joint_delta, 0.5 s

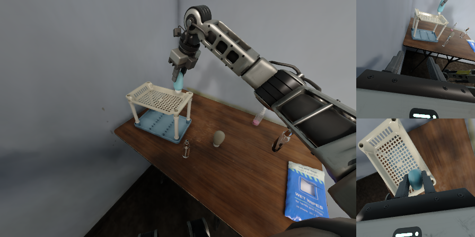R joints 81 21 -54 71 -114 95 9, 603 -108 284, 33 21 -92, 54 -84 0, 30. L joints 44 120 -75 103 7 60 68, 324 447 262, 62 -69 -38, -74 -67 0, 60. Torso joints 377. Base. Head -11 43. Camera 121 -16 505, 71 -14 -69, -19 -98 0

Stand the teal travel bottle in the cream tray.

R454517490531487462508498 B500500500 E501500
